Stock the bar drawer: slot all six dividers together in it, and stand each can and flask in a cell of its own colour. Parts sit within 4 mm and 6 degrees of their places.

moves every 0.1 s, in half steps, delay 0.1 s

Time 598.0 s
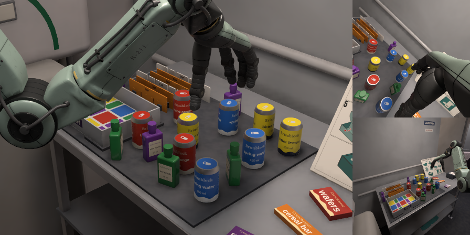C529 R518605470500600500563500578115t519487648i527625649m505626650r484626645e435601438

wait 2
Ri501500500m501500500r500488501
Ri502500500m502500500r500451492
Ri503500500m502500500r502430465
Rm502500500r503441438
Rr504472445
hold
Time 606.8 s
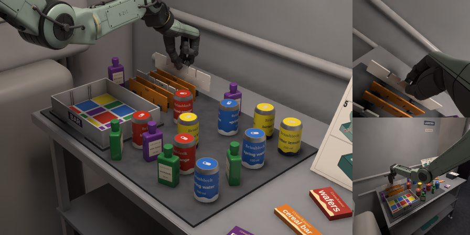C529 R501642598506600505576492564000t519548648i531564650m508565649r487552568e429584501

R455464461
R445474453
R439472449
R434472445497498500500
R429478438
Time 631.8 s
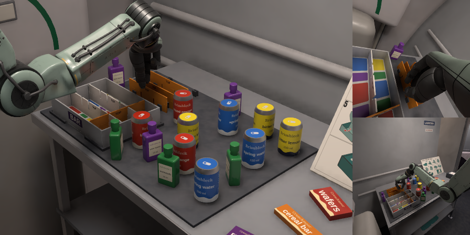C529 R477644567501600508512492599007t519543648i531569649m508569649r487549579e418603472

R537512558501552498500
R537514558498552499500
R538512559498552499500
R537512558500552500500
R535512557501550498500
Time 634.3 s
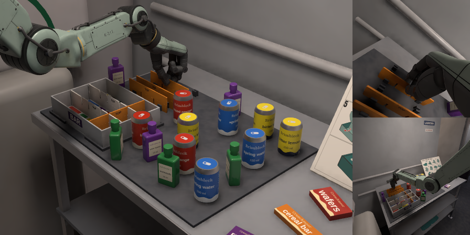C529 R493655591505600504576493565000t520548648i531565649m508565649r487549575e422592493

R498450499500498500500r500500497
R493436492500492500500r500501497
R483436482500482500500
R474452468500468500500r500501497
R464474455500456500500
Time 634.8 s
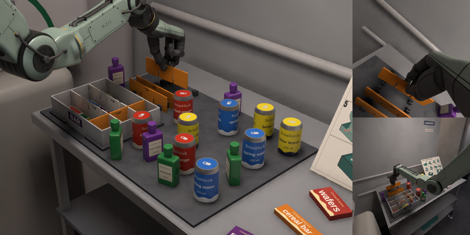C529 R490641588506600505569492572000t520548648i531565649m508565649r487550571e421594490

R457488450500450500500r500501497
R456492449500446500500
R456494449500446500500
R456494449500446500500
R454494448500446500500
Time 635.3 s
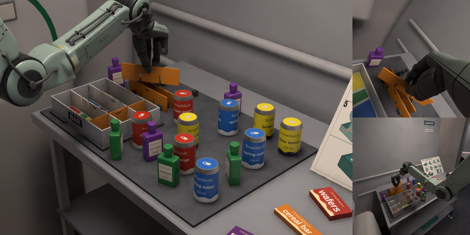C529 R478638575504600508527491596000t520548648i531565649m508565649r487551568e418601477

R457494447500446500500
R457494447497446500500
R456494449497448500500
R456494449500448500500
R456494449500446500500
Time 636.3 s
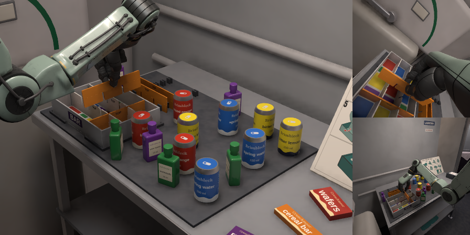C529 R454638548499600510436492577000t520548648i531565649m508565649r487551568e416605467

hold
hold
R500500500
Rt501514495r500501499
R500504500499500502500
R500508500500500503500
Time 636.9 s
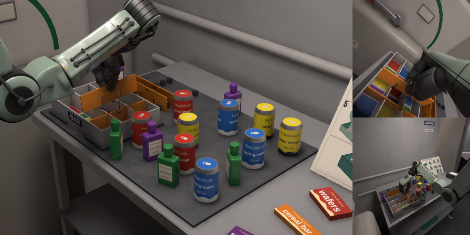C529 R454639547498600509435492575000t519548648i531565649m508565649r487552567e416605467

R502510501
R500510500
R497510498
R494510495
R495510496499500502500
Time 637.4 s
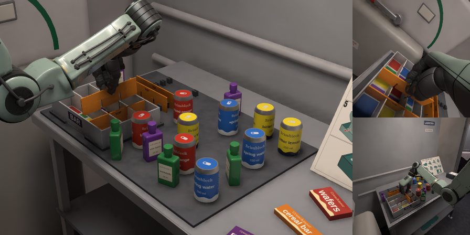C529 R454642547497600509435491575000t519548648i531565649m508565649r487552567e416605466

R500510500498500503500
R503512502496500505500
R505516504496500505500
R503518502498500503500
R502520501
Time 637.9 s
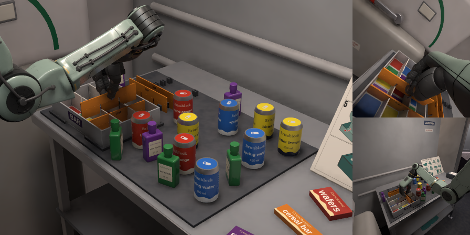C529 R454645547494600507435491575000t519548648i531565649m508565649r487552567e417604468

R500520500
R498518499
R500510500
hold
hold
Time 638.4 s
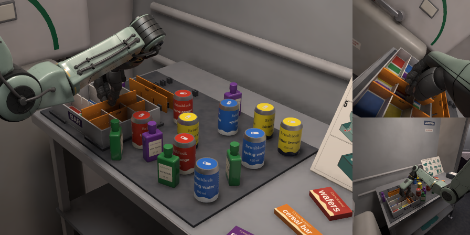C529 R454650547493600507435491575000t519548648i531565649m508565649r487552567e417604468

hold
hold
R500512500
R499522502500500497500
R499520502
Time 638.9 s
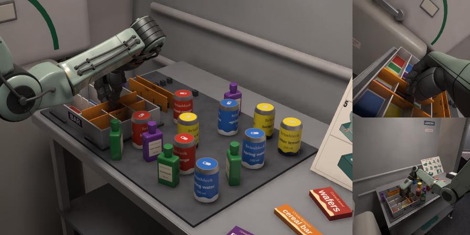C529 R454652547494600507435491576000t519548648i531565649m508565649r487552567e417605467

R500514500500500500500t500510497i498494498m499494498
R501510498t500503499i499498499m500498499
R500506500t500499500i500501500m500501500
hold
Ri501501500m500501500
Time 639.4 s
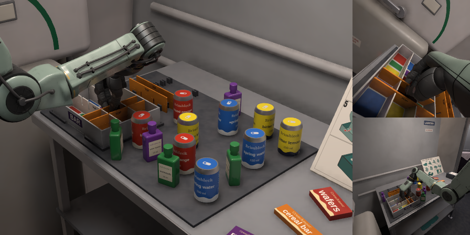C529 R454654547494600507435491576001t519546648i531566650m508566649r487552567e417605467

Rt500499500i500501500m500501500
Rt500497500i500503500m500503500
Ri500503500
Rm500503500r500499502
R500494500t501498500i500502500r500498506
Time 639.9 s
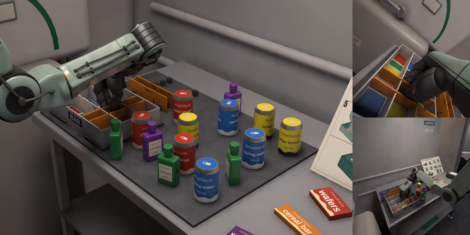C529 R454655547494600507435491576007t519543648i531569650m508570649r487552567e417605467

R500468500
R502442501500504500500t500500501i500499500m500499500r500498511
R510434510500516500500t500503500i499499500r500498507
R519442522500528500500t500500501i500500501r500499505
R527468533500542500500i500500501
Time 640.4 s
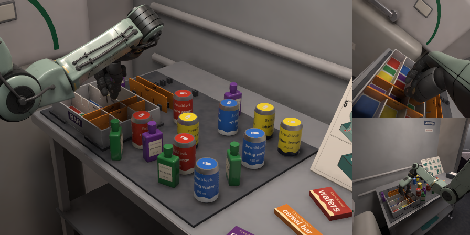C529 R456641550495600507444491583007t519544649i530570650m508569649r487548579e417604468

R533494543499552502500t500499500r500500501
R535506544499556502500
R535508544498558499500
R533510543500558497500
R533510543501558498500i500500499
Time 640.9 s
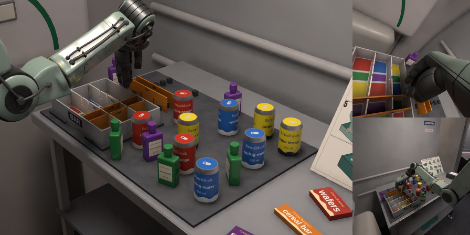C529 R466641561498600507494493600008t519543649i531570651m508569649r487548580e414605468

R535512544501556498500
R535512544500556497500
R533510545500558497500
R533510545500558497500
R535510544500556497500
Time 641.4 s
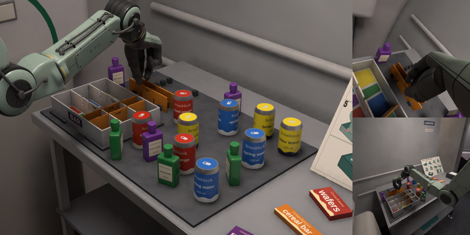C529 R476644574502600506546494588008t519543649i531570650m508569649r487548580e413604474

R533514543500554497500
R527520538500546497500
R519526527500534497500
R510518513500520497500
R502506504
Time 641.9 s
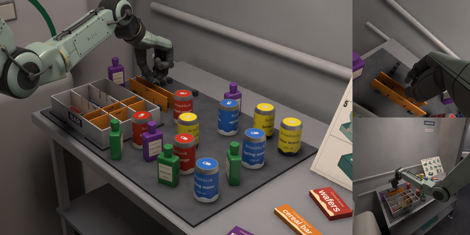C529 R482649582505600504575494565008t519543649i531570650m508569649r487548580e414600483

hold
hold
R501512498
R501522498
R501526498
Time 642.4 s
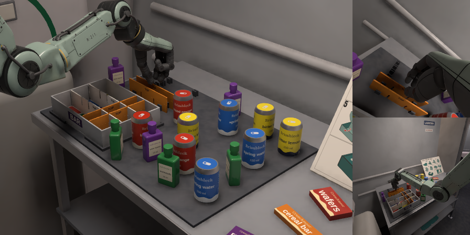C529 R482651582505600504576493565008t519543649i531570650m508569649r487548580e414600483

R500524500t500502500m500499500
R500518500t500505500i500496500m500496500
R500510500
Rt500505500i500496500m500496500
Rt500499500i500496500m500501500
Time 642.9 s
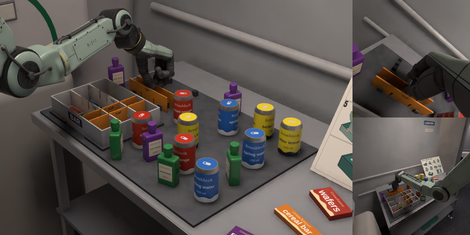C529 R483655582505600504576493565001t519546649i531566650m508566650r487548580e414600483

Rt500504499i499499500m500499500
R498502499t501511496i499497498m500496498r500501497
Rt502518493i498494497m499492496r500500496
Rt502517493i498492497m499492496
R500496500t502516494r500500497
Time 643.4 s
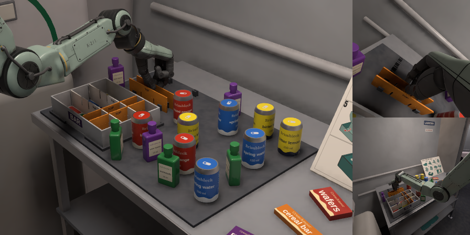C529 R482655582505600504576493565000t520549648i530566650m508566649r487548576e414600483

R500476500r500500497
R500452500500498500500r500500497
R494436495500492500500r500500497
R484432491500484500500r500501497
R475450483500468500500
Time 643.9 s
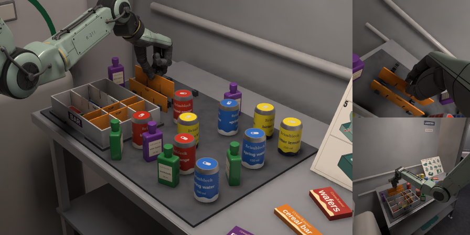C529 R481643581505600505571493570000t519549648i530566650m508565649r487549572e414601482

R464472478500456500500r500501497
R458488473500450500500
R458492473501448498500
R456494472500448500500r500502498
R455494473500446500500
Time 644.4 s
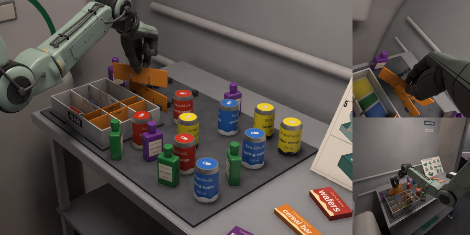C529 R470638574504600507533492594000t519549648i530566650m508565649r487550568e412604473

R457494475500446500500
R458494473500448500500
R456494472498448499500
R456494472498448499500
R457494475499448502500
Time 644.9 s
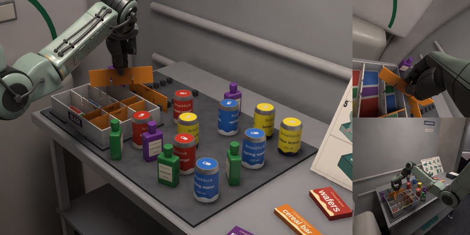C529 R457636566503600509483492598000t519549648i530566650m508565649r487552567e412605470

R457496475499446502500
R458498473500446500500t501515495i499492497
R459504474500450500500
R466514479497458500500
R474522485497470500500
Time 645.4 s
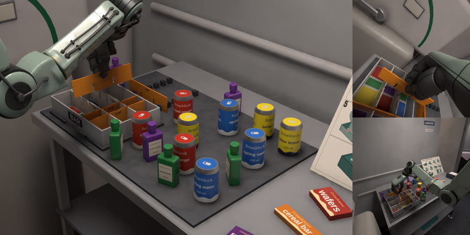C529 R446636560500600509440492580000t519548648i530565650m508565649r487552567e414604471

R486516492499484502500
hold
hold
R500504500500500503500
R500510500
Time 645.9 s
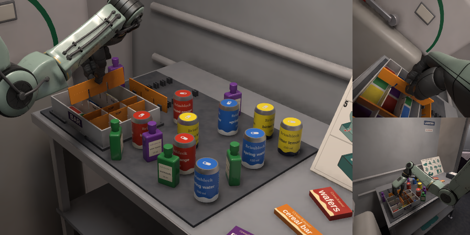C529 R444639559498600509435492575000t519548648i530565650m508565649r487552567e414604471

R500510500500500503500
R500510500
R497510498
R494510495
R495510496
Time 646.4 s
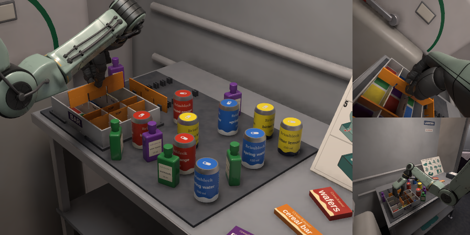C529 R444642558497600509435491575000t519548648i530565650m508565649r487552567e413605470

R500510500498498503500
R503514502496498505500
R505516504495500504500
R503518502
R502518501499500502500
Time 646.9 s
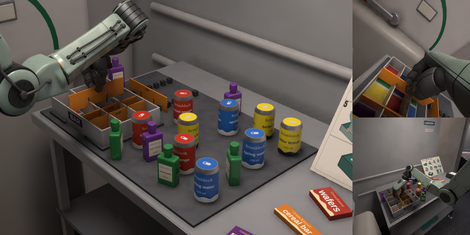C529 R444646559494600506435491575000t519548648i530565650m508565649r487552567e415604472

R500520500
R500518500
R500512500
hold
hold
